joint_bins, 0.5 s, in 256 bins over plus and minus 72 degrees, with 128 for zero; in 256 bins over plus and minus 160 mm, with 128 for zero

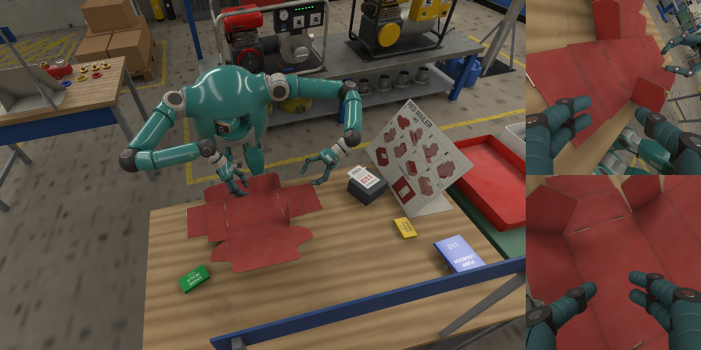R joints 90 58 -63 128 64 -66 113, 455 -13 888, 32 45 -83, 91 -39 14, 36, tips 0 -28 146, 12 25 147, -12 25 146. L joints 30 85 -13 104 -47 59 -112, 456 270 885, 14 -80 -58, -54 -56 63, 49, tips 0 33 146, 12 -33 147, -12 -32 146. Torso joints 407. Base. Camera 1245 -23 1812, -67 8 -73, 20 98 -8

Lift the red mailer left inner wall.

157 100 109 138 137 74 148 65 128 130 128 128 127 128 128 126 128 102 147 133 135 147 102 173 100 128 128 128 128 128 128 128 128 128 128 128 128 128
